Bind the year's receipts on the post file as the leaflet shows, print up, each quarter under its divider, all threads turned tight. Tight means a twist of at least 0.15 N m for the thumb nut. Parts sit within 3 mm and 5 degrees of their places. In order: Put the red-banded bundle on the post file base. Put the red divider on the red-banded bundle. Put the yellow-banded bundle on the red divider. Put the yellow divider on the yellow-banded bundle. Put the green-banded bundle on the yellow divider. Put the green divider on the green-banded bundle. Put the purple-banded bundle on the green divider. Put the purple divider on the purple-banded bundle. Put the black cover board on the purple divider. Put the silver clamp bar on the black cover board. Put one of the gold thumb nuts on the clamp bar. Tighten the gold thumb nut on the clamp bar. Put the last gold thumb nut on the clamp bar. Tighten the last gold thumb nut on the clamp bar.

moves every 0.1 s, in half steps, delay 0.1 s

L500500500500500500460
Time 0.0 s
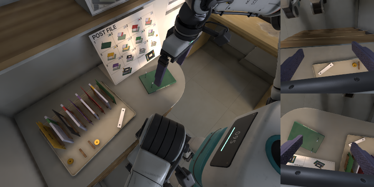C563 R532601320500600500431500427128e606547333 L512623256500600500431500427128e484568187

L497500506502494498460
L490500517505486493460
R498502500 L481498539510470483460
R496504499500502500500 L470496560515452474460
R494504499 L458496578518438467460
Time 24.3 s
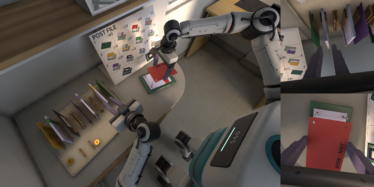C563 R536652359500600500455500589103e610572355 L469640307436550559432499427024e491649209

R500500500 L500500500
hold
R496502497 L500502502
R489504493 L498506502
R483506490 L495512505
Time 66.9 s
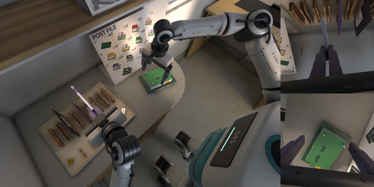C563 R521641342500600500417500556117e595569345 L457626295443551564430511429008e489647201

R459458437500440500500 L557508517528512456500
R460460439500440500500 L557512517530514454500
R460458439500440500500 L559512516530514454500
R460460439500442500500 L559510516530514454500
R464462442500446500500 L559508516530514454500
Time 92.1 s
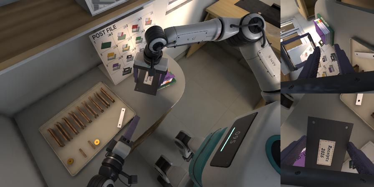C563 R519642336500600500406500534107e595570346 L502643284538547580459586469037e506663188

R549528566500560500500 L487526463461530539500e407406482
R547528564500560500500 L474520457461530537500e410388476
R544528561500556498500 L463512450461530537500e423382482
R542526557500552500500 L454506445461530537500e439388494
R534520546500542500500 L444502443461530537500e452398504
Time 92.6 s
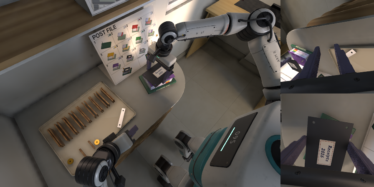C563 R531649353500600500439500579107e607571353 L496648273531584544422549461037e484634184

R522512531500528500500 L438498440463530537500e465410509
R510506515500514500500 L434496440465528537500e475422509
R505502505 L436494444466526535500e483436508
L450492456471522528500e489452508
L468494470480516519500e493462507
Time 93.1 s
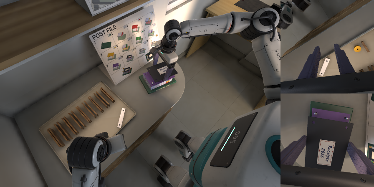C563 R536652359500600500454500589107e610572355 L479648257507600507404508474037e478615186

L482498484489508511500e496476503
L493500495e499490496
hold
L500500500500500500500
hold
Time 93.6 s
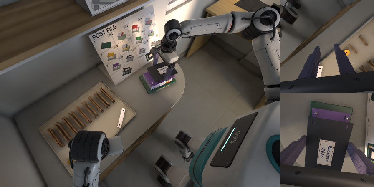C563 R536652359500600500454500589107e610572355 L476647254500600500402500480037e477611186

R494502497
R483504492
R478508489
R481510490
R487514494
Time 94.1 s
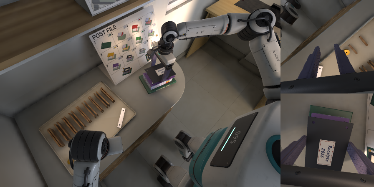C563 R532654357500600500454500589107e606573354 L476647254500600500402500480037e477611186

R494518497
R498524500
R500526500
R500520500500502500514
R500510500
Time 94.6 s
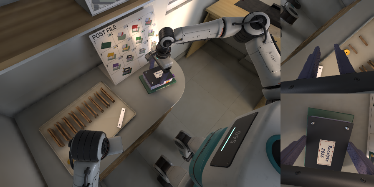C563 R531659357500600500455500589107e605575354 L476647254500600500402500480037e477611186

hold
hold
hold
hold
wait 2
R500490500
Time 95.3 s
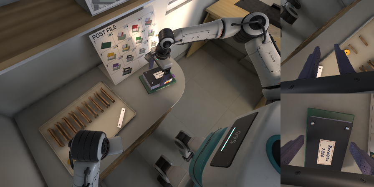C563 R531660357500600500455500589121e605576354 L476647254500600500402500480037e477611186

R502480500
R506466501e507478493
R515456504
R527458507502502500500
R540470509500504498500
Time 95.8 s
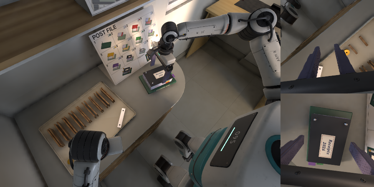C563 R535651358500600500455500590121e609570354 L476647254500600500402500479037e477612186

R536482509500504498500
R523490507
R510496503500502500500
R504500501
hold
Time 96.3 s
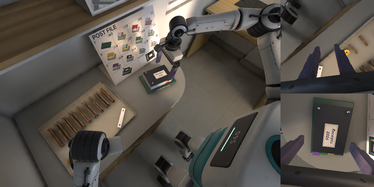C563 R540648359500600500458500591121e614569355 L476647254500600500402500480037e477612186

hold
B500500499
B500500491
B501500476
R502500502 L500500502 B501500460
L501500504 B502500447
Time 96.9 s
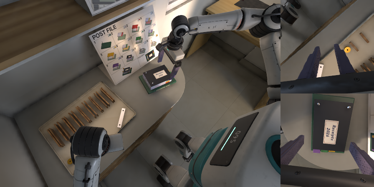C563 R546648362500600500462500593121e622569354 L476647260500600500401500484037e474612195

R502500502 B502500438
B502500434
B502500435
B502500440
L500500500 B502500450
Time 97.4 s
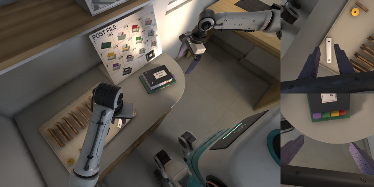C563 R577648373500600500485500599121e649569347 L485647291500600500400500508037e467612228

B501500464
B500500481
R498500498 L498500498
R496500499 L497500496
hold
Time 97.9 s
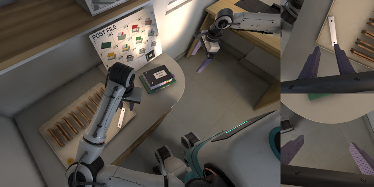C563 R589648375500600500494500600121e656569344 L490647301500600500401500517037e467612238

hold
hold
Le497488494
Le494472487
Le496462488
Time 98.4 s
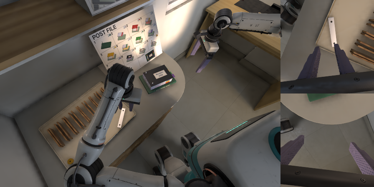C563 R589648375500600500494500600121e656569344 L490647301500600500401500517037e466609236

Le496462486
Re500502500 Le496460484
Re500508500 Le498462486
Le501460490
Le500464488
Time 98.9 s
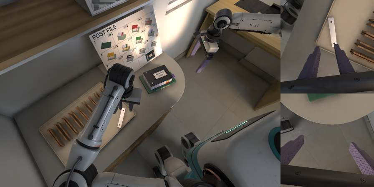C563 R589648375500600500494500600121e656569344 L490647301500600500401500517037e465598233

Le503462492
Le503464490
Le505462493
Le505464489
Le507462493
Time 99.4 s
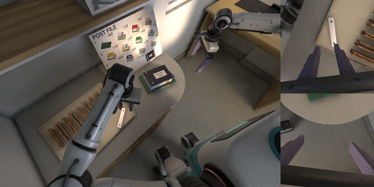C563 R589648375500600500494500600121e656569344 L490647301500600500401500517037e466588230

Le507466495
hold
hold
hold
L494510497
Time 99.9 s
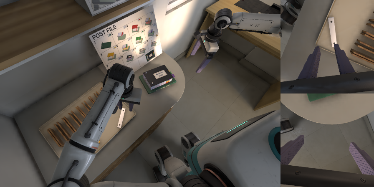C563 R589648375500600500494500600121e656569344 L490647301500600500401500517037e467584230

L487522492
L478540483
L471554480500498500500
L474560483
L482558488
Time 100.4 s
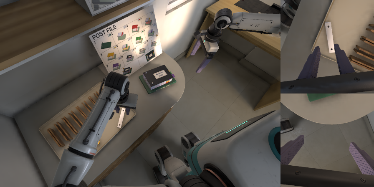C563 R589648375500600500494500600121e656569344 L485657298500600500401500516037e466589225

L491556493
L496554497e498512498
L500542500e498506500
L500526502e501502504
L500516500
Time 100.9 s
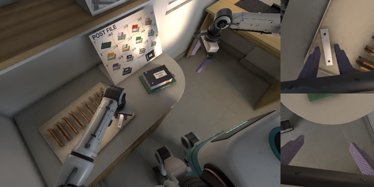C563 R589648375500600500494500600121e656569344 L483671296500600500401500516037e465592224

L500506500
hold
L500500500
L500500500500500500474
hold
L500500500
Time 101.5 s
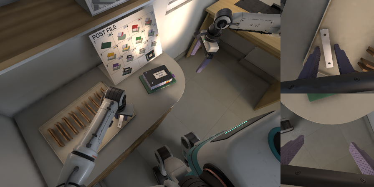C563 R589648375500600500494500600121e656569344 L483672296500600500401500516037e465593224

hold
hold
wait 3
L500488500
L500472500
L500446502
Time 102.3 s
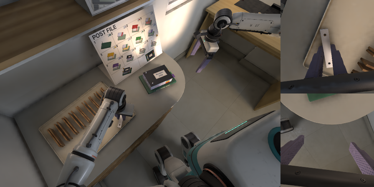C563 R589648375500600500494500600121e656569344 L483670296500600500401500516019e465592224

L503428506500498500500
L511426521500492500500
L519438538498486500500
L528460561498478500500e513462567
L537480578500470500500
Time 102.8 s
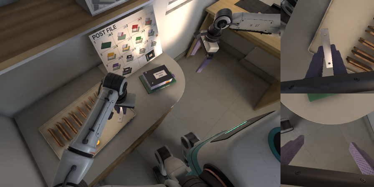C563 R589648375500600500494500600121e656569344 L486653303500600500400500508019e467585232

L544492589500466500500
L547498595502464500500
L547500599502464500500
L545500597502464500500e546486591
L542500589502466500500
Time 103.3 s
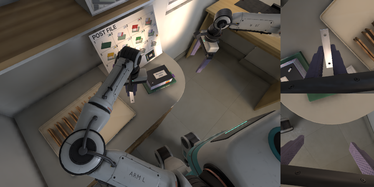C563 R589648375500600500494500600121e656569344 L499651328500600499403500475019e477580259

L539500580502470502500
L528502559502478502500
L515500536504488499500
L504500516504494499500
hold
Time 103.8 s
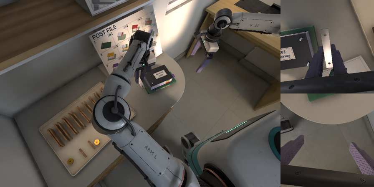C563 R589648375500600500494500600121e656569344 L506651344500600500410500456019e486580272

L500500500
hold
hold
L509500505
L520500512
